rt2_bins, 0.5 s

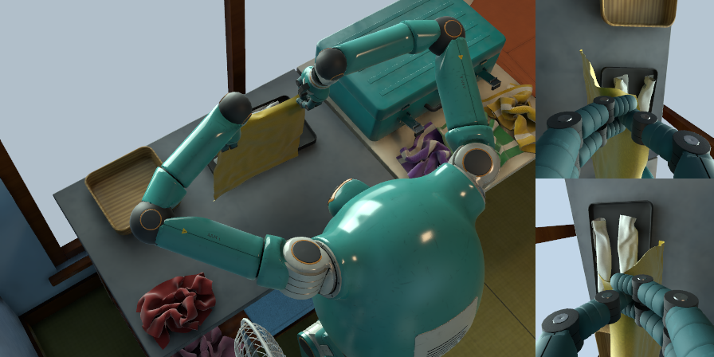R 460 -59 1102, 37 0 -93, -93 1 -37, 0, tips 0 0 143, 12 -4 144, -12 -2 146. L 463 192 1104, 37 0 -93, 93 -1 37, 0, tips 0 3 144, 12 2 144, -12 -6 147. Base. Camera -393 620 2466, 43 -29 -85, -53 -85 2

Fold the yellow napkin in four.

0 133 128 104 127 140 128 255 128 128 128 128 128 128 128 128 128 138 128 104 128 138 128 255 128 128 128 128 128 128 128 128 128 128 128 128
